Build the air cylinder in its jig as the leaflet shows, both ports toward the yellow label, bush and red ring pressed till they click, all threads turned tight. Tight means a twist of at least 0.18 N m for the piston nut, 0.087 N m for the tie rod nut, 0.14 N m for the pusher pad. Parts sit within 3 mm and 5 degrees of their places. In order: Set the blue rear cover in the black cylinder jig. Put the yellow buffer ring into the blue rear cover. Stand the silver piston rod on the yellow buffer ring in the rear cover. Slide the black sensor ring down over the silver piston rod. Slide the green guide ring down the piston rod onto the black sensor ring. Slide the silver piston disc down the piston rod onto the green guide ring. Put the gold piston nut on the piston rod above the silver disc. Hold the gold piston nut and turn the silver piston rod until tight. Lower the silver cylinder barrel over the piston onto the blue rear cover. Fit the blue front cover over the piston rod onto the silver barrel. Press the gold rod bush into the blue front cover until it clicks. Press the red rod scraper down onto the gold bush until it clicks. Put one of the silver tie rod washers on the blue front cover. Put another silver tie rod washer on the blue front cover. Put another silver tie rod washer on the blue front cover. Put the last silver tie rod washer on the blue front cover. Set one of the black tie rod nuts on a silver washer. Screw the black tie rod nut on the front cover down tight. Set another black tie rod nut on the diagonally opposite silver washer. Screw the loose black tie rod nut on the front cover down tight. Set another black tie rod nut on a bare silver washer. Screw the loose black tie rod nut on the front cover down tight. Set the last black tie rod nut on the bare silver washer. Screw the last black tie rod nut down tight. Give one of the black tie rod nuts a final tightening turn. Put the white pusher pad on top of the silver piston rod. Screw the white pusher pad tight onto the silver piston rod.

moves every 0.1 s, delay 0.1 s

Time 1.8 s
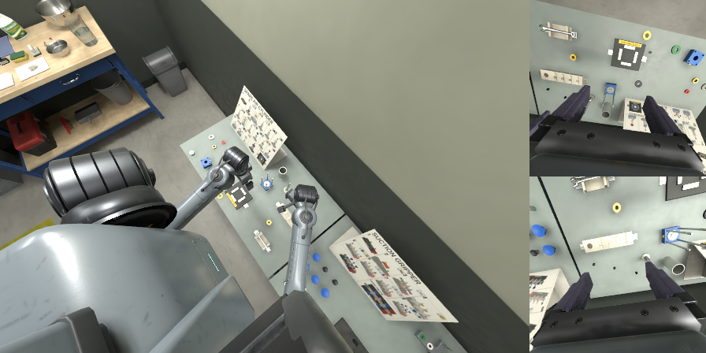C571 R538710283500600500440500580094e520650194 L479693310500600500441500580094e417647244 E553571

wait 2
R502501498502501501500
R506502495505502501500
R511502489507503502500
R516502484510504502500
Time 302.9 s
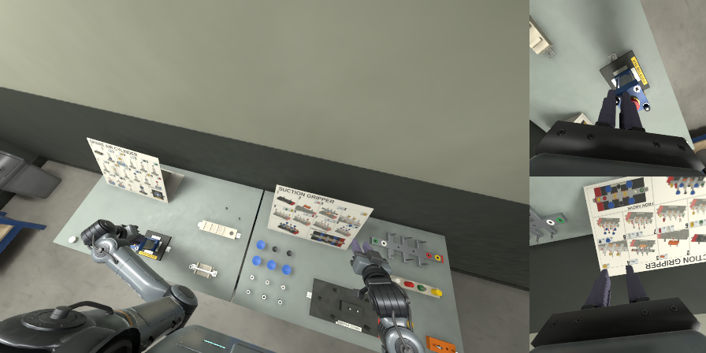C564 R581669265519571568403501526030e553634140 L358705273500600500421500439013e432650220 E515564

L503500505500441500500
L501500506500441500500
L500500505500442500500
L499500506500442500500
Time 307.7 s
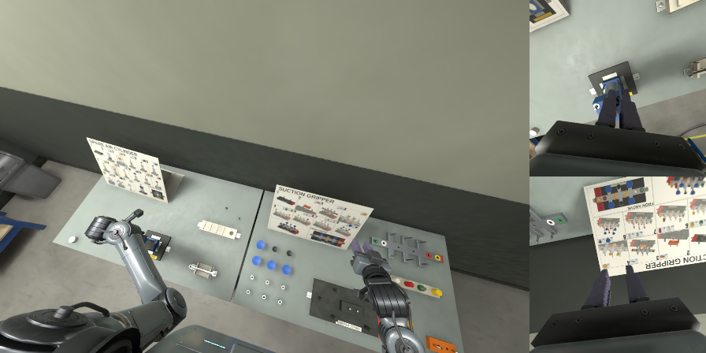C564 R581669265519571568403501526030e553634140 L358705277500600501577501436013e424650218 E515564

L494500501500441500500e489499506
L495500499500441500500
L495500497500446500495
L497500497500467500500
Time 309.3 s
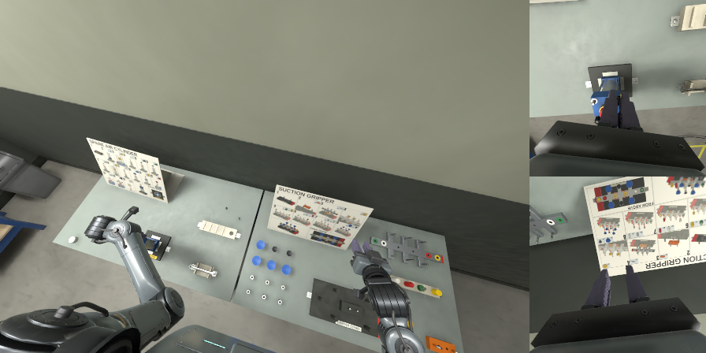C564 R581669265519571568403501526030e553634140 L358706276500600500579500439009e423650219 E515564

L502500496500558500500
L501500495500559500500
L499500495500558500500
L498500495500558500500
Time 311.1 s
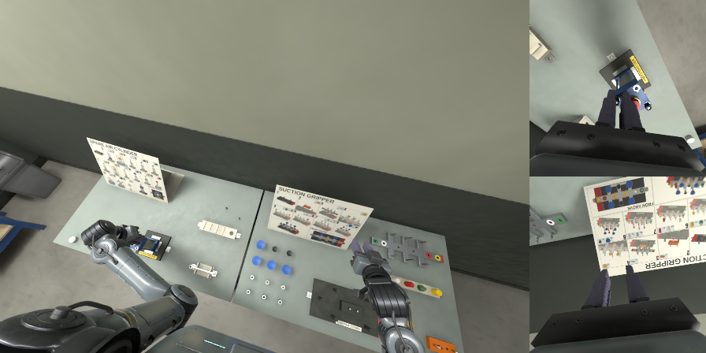C564 R581669265519571568403501526030e553634140 L358706273500600500414500450013e432650221 E515564

L505500503500443500500
L503500505500442500500
L501500506500442500500
L500500506500441500500
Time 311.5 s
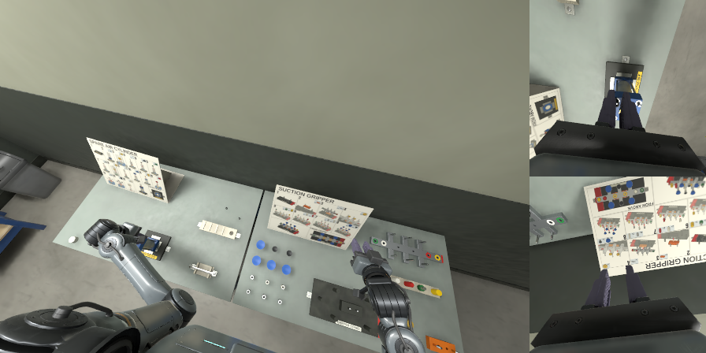C564 R581669265519571568403501526030e553634140 L359706274500600500476500403013e431650218 E515564

L499500506500442500500
L497500505500442500500
L496500505500441500500
L495500504500442500500
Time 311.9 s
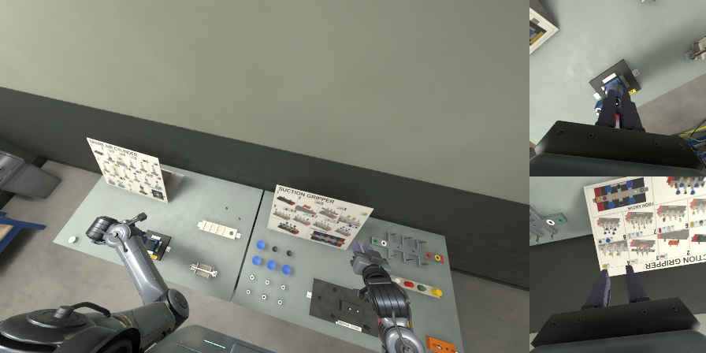C564 R581669265519571568403501526030e553634140 L359706276500600500561501420013e426650218 E515564

L494500502500442500500
L494500501500442500500e488499506
L495499499500442500500
L496500497500446500495
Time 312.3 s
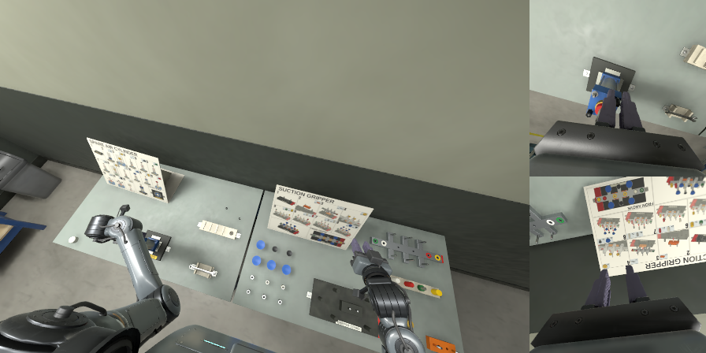C564 R581669265519571568403501526030e553634140 L357706277500600500600500498013e419650220 E515564

L497500497500466500500
hold
hold
L500500500500504500500
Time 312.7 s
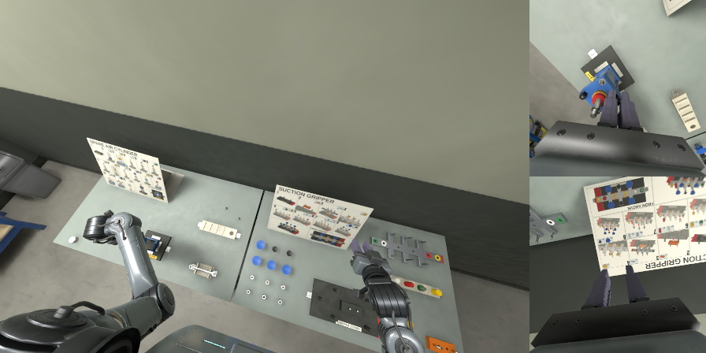C564 R581669265519571568403501526030e553634140 L356706277500600500587500548010e416649221 E515564

L501500500500525500500
L503500501500548500497
L504500500500557500500
L504500499500558500500
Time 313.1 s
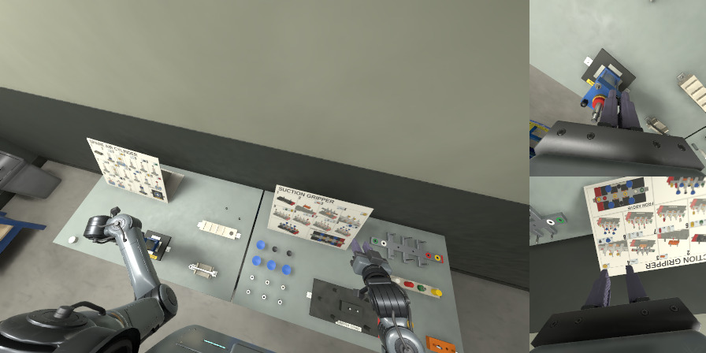C564 R581669265519571568403501526030e553634140 L356706277500600500599500513009e419650221 E515564

L504500498500559500500
L503500497500559500500
L502500496500558500500
L502500496500558500500
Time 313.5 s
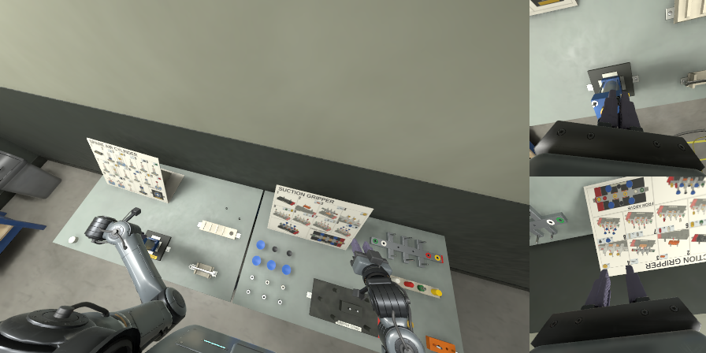C564 R581669265519571568403501526030e552634140 L358706276500600500572500431009e425650218 E515564

L501500495500559500500
L500500495500559500500
L499500495500558500500
L498500495500558500500
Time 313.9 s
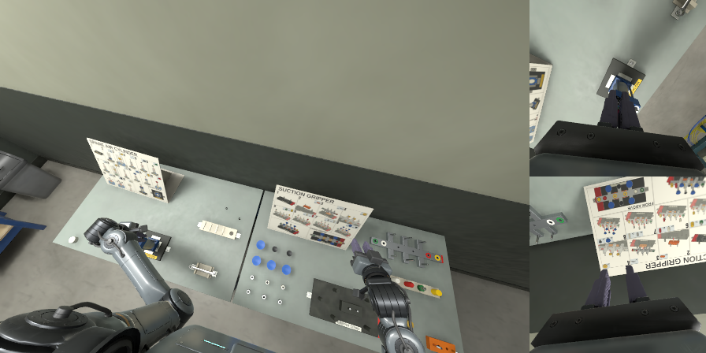C564 R581669265519571568403501526030e552634140 L359706274500600500490500400009e430650218 E515564

L497500496500558500500
L496500497500554500504
L497500498500533500500
L499500499500511500500
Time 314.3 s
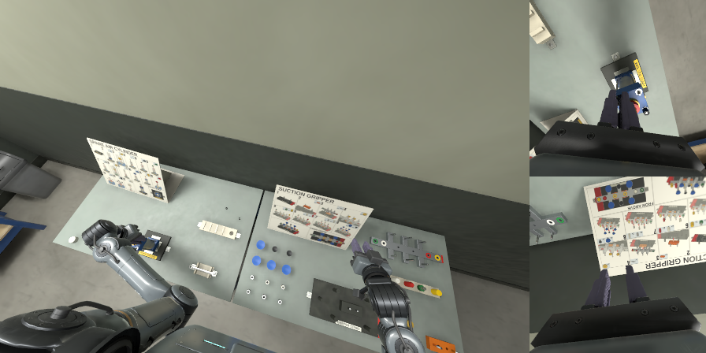C564 R581669265519571568403501526030e553634140 L358706273501600501418501443009e432650221 E515564

hold
hold
hold
L500500500500496500500
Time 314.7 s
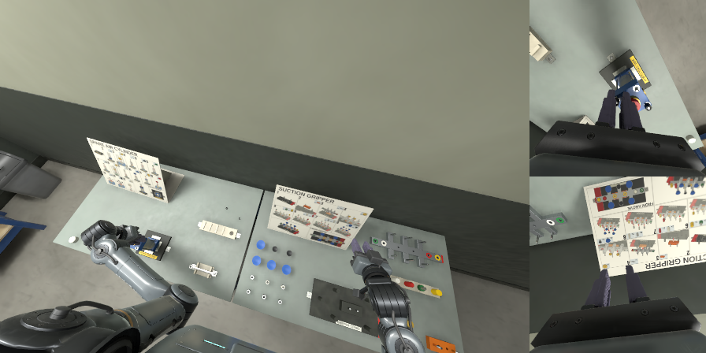C564 R581669265519571568403501526030e553634140 L358706272501600501412501452013e432650221 E515564

L502500501500475500500
L505500502499453500500
L505500503499443500500
L503500504500441501500
